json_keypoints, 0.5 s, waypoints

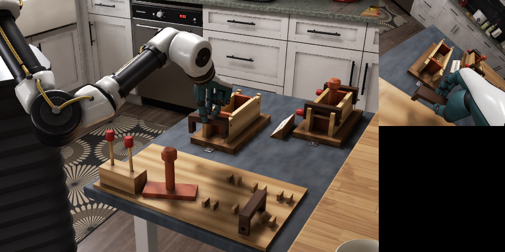R 461 -351 147, 0 0 -100, 86 51 0, 17, tips 14 29 125, 24 61 126, 6 62 125, -10 41 57, -21 41 52. Base. Camera -92 -1276 638, 43 79 -43, 88 -48 -1
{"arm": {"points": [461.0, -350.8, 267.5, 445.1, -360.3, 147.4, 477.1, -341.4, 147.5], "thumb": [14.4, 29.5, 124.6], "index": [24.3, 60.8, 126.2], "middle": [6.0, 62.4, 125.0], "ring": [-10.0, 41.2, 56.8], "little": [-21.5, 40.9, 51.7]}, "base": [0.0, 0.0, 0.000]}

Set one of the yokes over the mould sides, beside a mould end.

{"arm": {"points": [541.2, -268.2, 278.5, 531.7, -273.7, 158.5, 550.9, -262.6, 158.5], "thumb": [16.8, 46.3, 119.5], "index": [22.3, 50.8, 122.2], "middle": [5.5, 57.0, 122.5], "ring": [-10.4, 41.5, 56.6], "little": [-21.5, 41.9, 50.7]}, "base": [-0.1, -0.1, 0.000]}
